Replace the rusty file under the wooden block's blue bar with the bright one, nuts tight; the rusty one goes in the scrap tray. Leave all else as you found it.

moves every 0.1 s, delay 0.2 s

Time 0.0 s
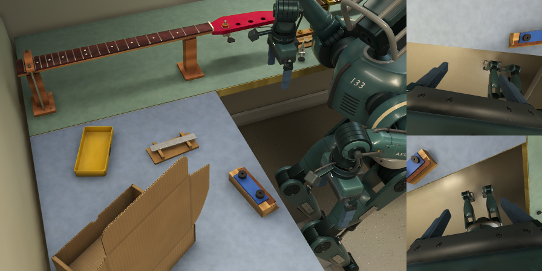C546 R561719523500600500477500597110e570678597 L580728409500600500478500597110e652691418

hold
R500497500 L500497500
R500490500e500491500 L500490500e500491500
R500482500e500482500 L500482500e500482500
R500476500e500477500 L500476500e500476501
R500475500e501477499 L500475500e499476501
R500476500e501478499 L500476500e500478500
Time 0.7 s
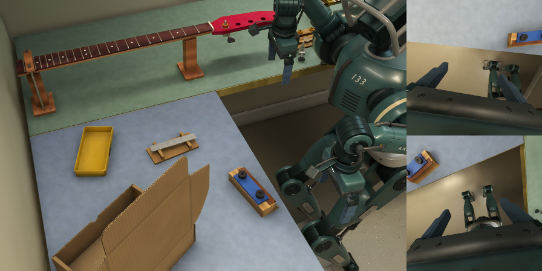C546 R561714523500600500477500597110e570674597 L580722409500600500478500597110e652687418

R500482500e499480501 L500482500e501481499
R500491500e498486501 L500491500e501487498
hold
hold
hold
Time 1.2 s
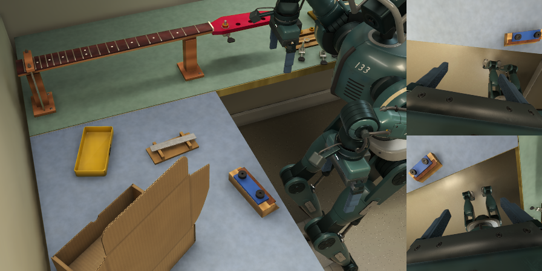C546 R562705523500600500477499597110e570664597 L580713409500600500478500598110e652676418

hold
hold
B505503502
B516509507
B530516514
B542522519
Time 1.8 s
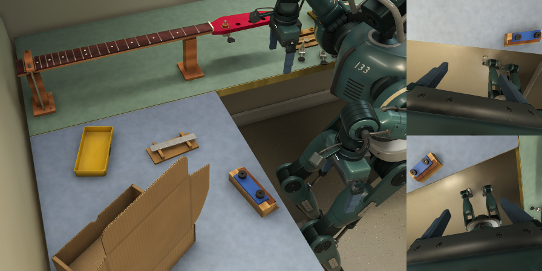C546 R561705523500600500477500597110e569664596 L580713409500600500478500597110e652676418

B550527522
B554529523
B552528523
B548526522
B539522518
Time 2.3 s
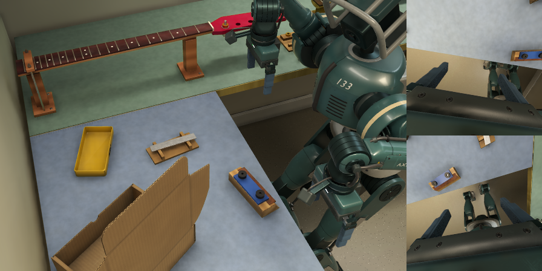C546 R542705497500600500470500595110e547664574 L569713385500600500470500595110e642676402

B528515513
B514508507
hold
hold
hold
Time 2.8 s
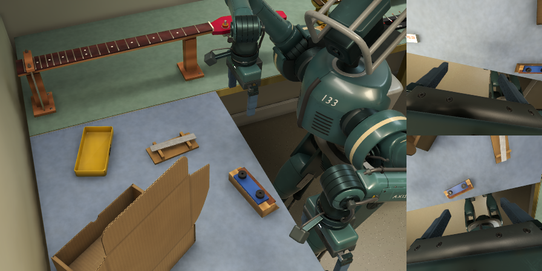C546 R531705480500600501465499594110e530664554 L563714369501600500465500594110e635676388

hold
hold
hold
R500501500500501500460 L500500502501501500480
R500507497500508500460 L499505508503507502500
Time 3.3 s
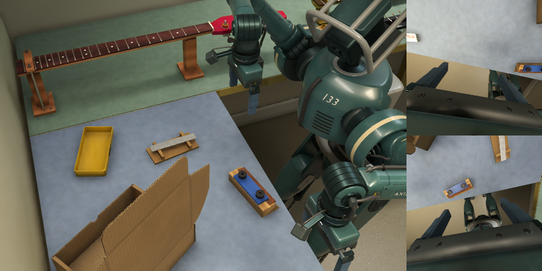C546 R531705481500600500465500594110e530664555 L564713370500600500466500594110e635676388

R501516493500515500460 L497510516506513505500
R503529487500518500460 L497514525508516506500
R503539482500518500460e498503486 L496517530509517507500
R503546481500518500500e498505483 L495518533509517507500
R503549482500519500500e497506481 L496518532508516508500
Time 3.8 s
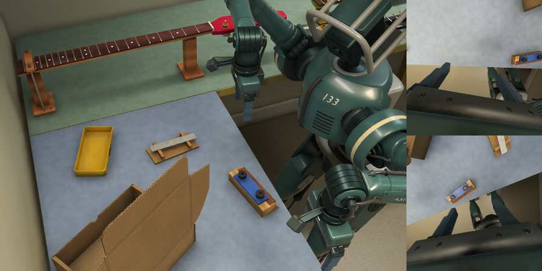C546 R532714477500600500485500599073e530664553 L563718378495599509484490598097e637681385

R503552484500519500500e496508480 L496518533507516508500
R502551486499518500500e496509481 L495518533507516509500
R501550489499518500500e496510482 L495518533507516509500
R501546492499519500500e497509483 L496518532507516510500
R501536495500519500500e500506486 L496518532506515510500
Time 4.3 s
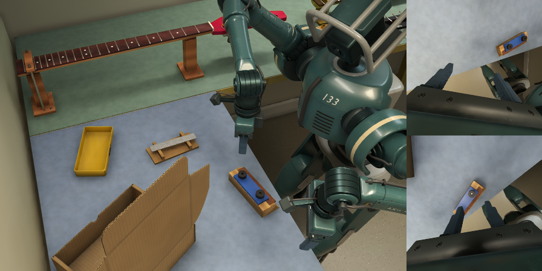C546 R533740468500600500519500598047e528668542 L560727395485595526516477596090e641693381

R501524497500519500500e502502490 L496519531506515511500
R500512499499522500500e505497494 L496520531506515512500
R500503500499527500500 L496521530506515512500
R500499500500538500500 L496522528505514512500
R500499500500549500500e518486494 L496523527504514513500
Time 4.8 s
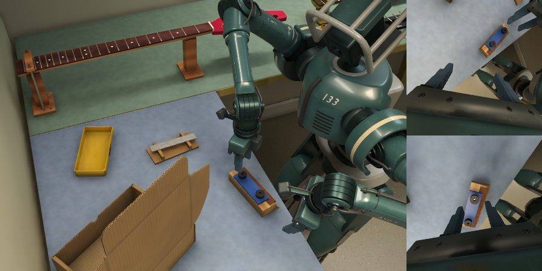C546 R533754466500600500554500584047e528670536 L558738412476588541547473584090e643706377

R500499500500555500500 L496525525504514513500
R500499500500555500500e523485492 L497526523505513514500
R500500500500555499500 L497527521504513514500
R500500499500556499500 L497529519504512515500
R500499500500555500500e514492494 L497530517503511515500
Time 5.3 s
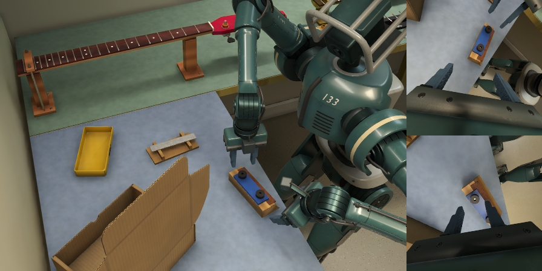C546 R533754466500600500598500520047e537663533 L557749425469579554569480569090e644722376

R500499500500555500500e506497498 L497530515503510514500
R500500501500556500500e500500500 L498526511502507508500e505518506
R499501500500556500500e498501500 L498521507
R500500500500555499500e500499499 L499512504
R500500500500555499500e502499499
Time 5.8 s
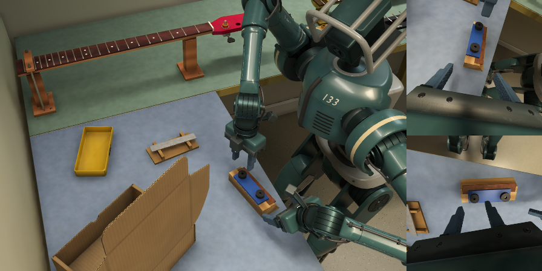C546 R533754466500600500561500421047e543660530 L555766434464567565584494553090e647740379

R500500500500556500500e502500500
R500500500500556500500e500501500
R500500500500556500500e499500500
R500500500500554499500e499500500
R501500500500544499500e502499499
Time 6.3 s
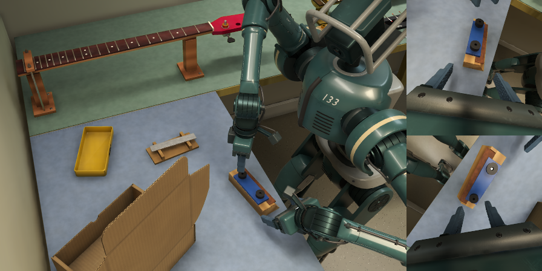C546 R533754466500600500466500406047e544660530 L555768434464567564584494553090e647739379

R500500500500532500500e503499499
R500500500500518500500
hold
L500500500
hold
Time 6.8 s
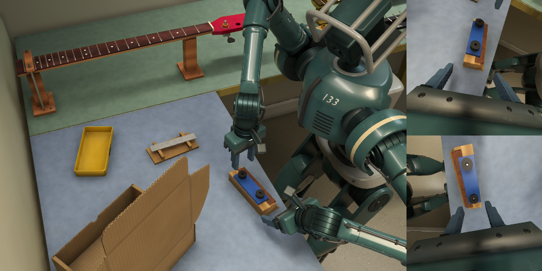C546 R533754466500600500418500442047e544660530 L555768434464567564584494553090e647739379

L500501501500500501496
L496506506
L493512512500500500496
L490517516
L489519518500499500496
L490516516
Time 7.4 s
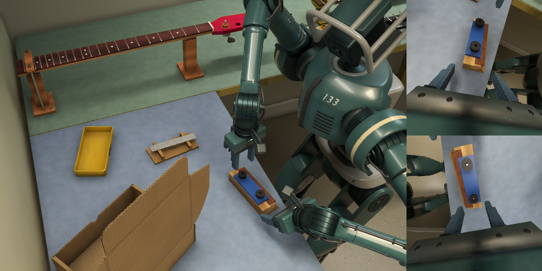C546 R533754466500600500419500442047e544660530 L554770437463567564584495553082e645738378

L493513512500500500496
L496507506
hold
L500500500
L500500500499500500496
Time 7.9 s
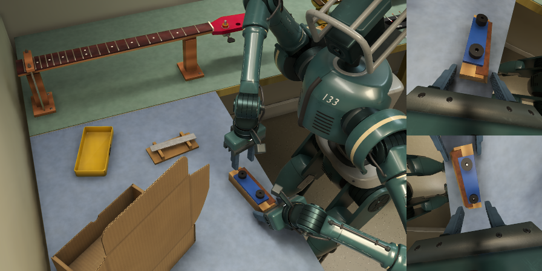C546 R533754466500600500419500442047e544660530 L550777444463567564584495554074e639748380

hold
L500500500500500500496
hold
L500500500500500500496
hold
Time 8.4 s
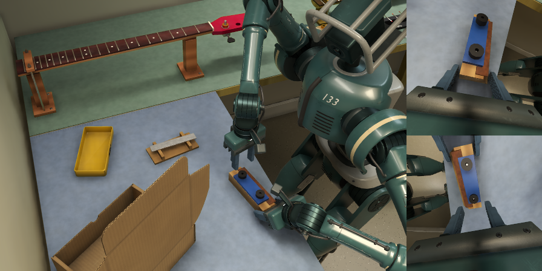C546 R533754466500600500419500442047e544660530 L549778444463568564584495554066e638749380

L500500500500500500496
hold
L500500500500500500496
hold
L500501500500500501496
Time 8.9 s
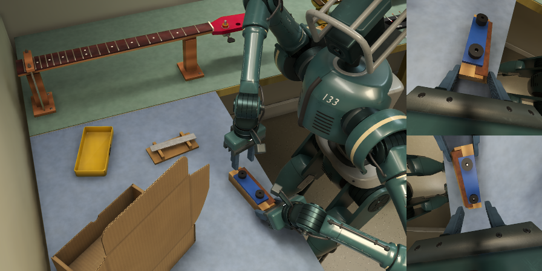C546 R533754466500600500419500442047e544660530 L549778444463567564584495554060e638749380

hold
hold
R500508500500507500490 L500502500499500500500
R501517500500513500500
R502525500501516500500
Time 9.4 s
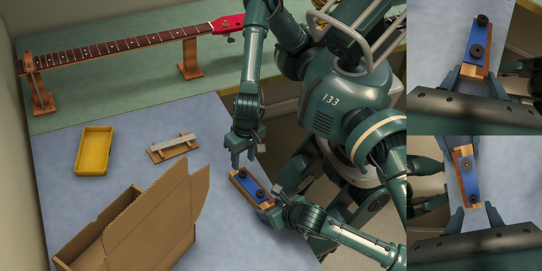C546 R533754466500600500419500442047e544660530 L549777444463567565584495554058e639748380

R501528499500516500500
R500525500500516500500
R501519500500515500500
R500510500500509500500
R500503500
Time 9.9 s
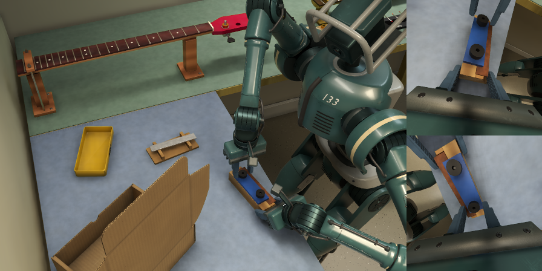C546 R534766466500600500406500466037e546662523 L549777444463567564584494554058e638749380

hold
R500499500500500500482
hold
hold
hold
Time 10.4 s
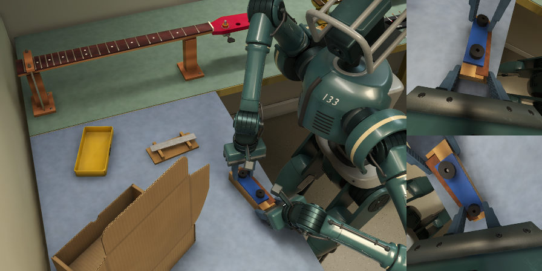C546 R534768466500600500404500473035e547663521 L549777444463567564584494554058e638748380

hold
hold
R500500500500489500490
R500500500500476500490e486505507
R500501500500462500490e473511513
R500501500500451500500
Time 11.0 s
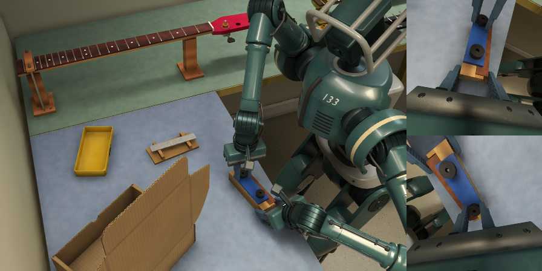C546 R534768466500600500405500468024e546663521 L549777444463567564584494554058e638748380

R500501500500446500500
R500501500500446500500
R500501500500446500500
R500501500500446500500
R500501500500446499500
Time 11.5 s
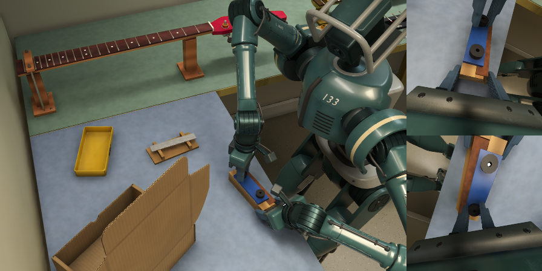C546 R534768466499600500461500408023e534669527 L549777444463567564584494554058e638749380

R500501500500446499500
R500501500500446499500
R500501500499445500500
R500501500499445499500
R500501500500445499500
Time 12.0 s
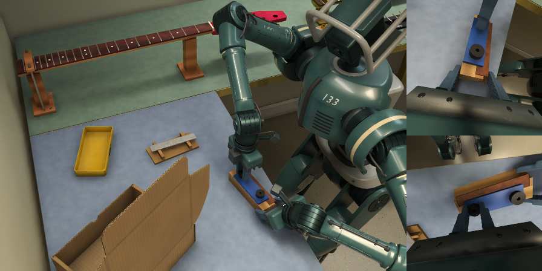C546 R534768466499600501555501416023e524678532 L549777444463567565584494554058e638749380

R500501500500446499500e489515504
R501501500500446499500
R501501500500445499500
R501501500500445499500
R501501500500445498500e492514504
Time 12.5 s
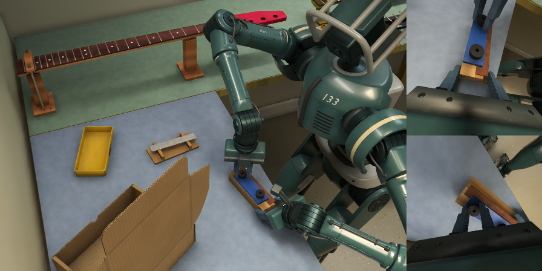C546 R534768466499600501600501499023e518685534 L549777444463567564584494554058e638748380

R502501500500445498500
R502501500500446499500
R502501500500445499500
R502501500500445499500
R502502500500445499500e496511501
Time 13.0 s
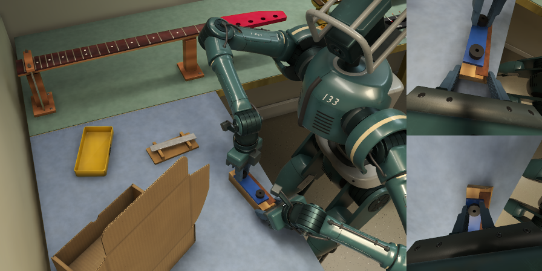C546 R534768466499600500563501577023e514693536 L549777444463567565584494554058e638748380

R501502500500446499500
R501502500500446499500
R501502500501446499500
R501502501501447499500e497509501
R501502501500456499500
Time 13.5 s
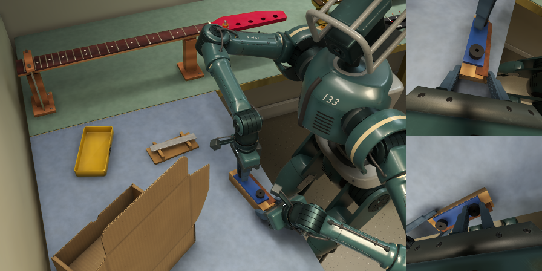C546 R534768466499600500461500592023e512698537 L549777444464567565584494554058e638749380

R501502501500468499500
R501502501500482499500
hold
hold
R501502501500511499512
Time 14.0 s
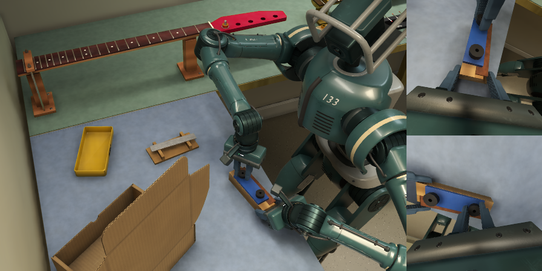C546 R534768466499600500412499547023e511702537 L549777444464567565584494554058e638749380

R501502501500524499500
R501500500500539499500
R500499500500549499500e503489500
R500500499500553500500
R500500500500554500500
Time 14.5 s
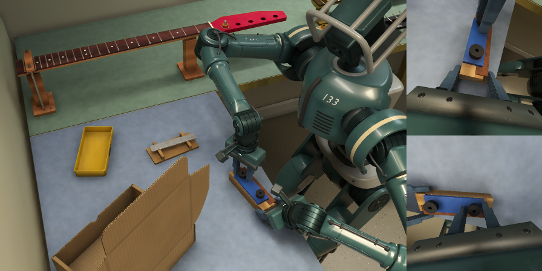C546 R534768466500600500424500565035e511701537 L549777444463567565584494554058e638749380

R500500500500554500500
R499500500500555500500e505488498
R500500499500555500500
R500499500500555500500
R500500500500555500500
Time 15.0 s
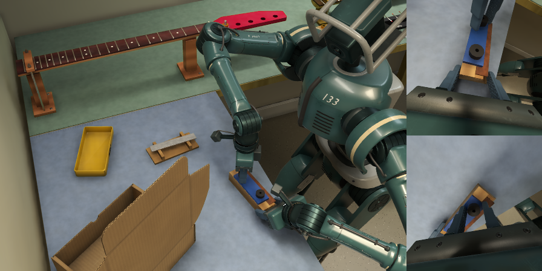C546 R534768466500600500519500598035e513695536 L549777444463567565584494554058e638749380

R500500500500554500500e507486497
R500500500500554500500
R500500500500554500500
R500500500500554500500
R499499499500554500500e510484497
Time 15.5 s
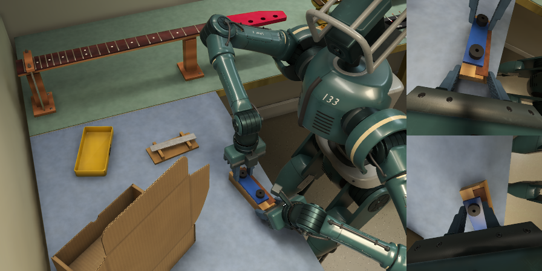C546 R534768466500600500593500538035e516689535 L549777444463567565584494554058e638748380

R500500500500555500500
R500500500500555500500
R500500500500555500500
R500500500500555500500
R500500500500555500500
